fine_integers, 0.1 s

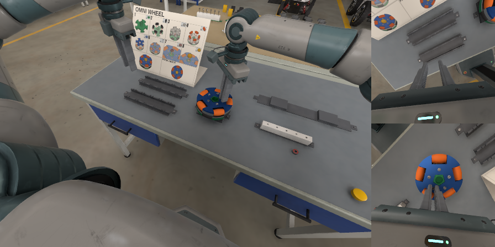R 599 105 93, 0 0 -100, 72 69 0, 9. L 510 475 184, 0 0 -100, -30 -95 0, 35. Base. Camera 122 36 523, 54 27 -80, 45 -89 0
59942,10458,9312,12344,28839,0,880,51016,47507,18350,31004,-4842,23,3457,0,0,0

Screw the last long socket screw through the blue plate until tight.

59883,10468,9411,20697,23665,42,27,50992,47523,18347,31006,-4839,27,3457,-2,7,-1
